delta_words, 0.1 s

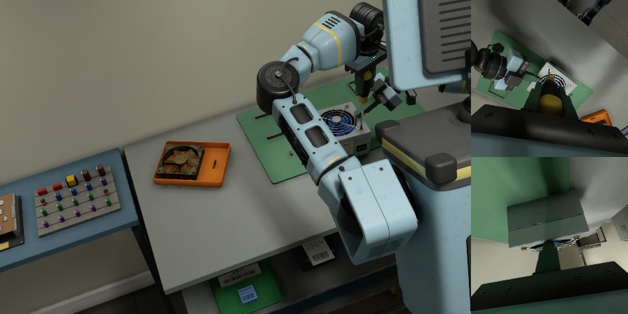R 233 1122 1232, -78 59 -20, 24 0 -97, 0. L 232 968 1169, 1 100 0, -78 1 -62, 31. Base. Camera 1235, -9 71 69, 99 13 0

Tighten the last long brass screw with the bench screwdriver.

R down 8 tipright 1 L left 3 down 3 away 1 cw 30 close 31 B500500500
